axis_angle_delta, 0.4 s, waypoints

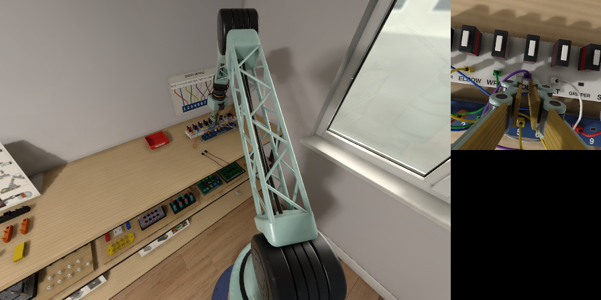R 949 -414 59, 25 0 -97, 0 -100 0, 11. Base. Camera 47 160 751, 59 -44 -68, -60 -80 0

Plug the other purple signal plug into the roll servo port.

position: 0.0 0.0 0.7; rotation: 0.14 0.98 0.14 0.2; gripper: 0.0
base: 0.0 0.0 0.0
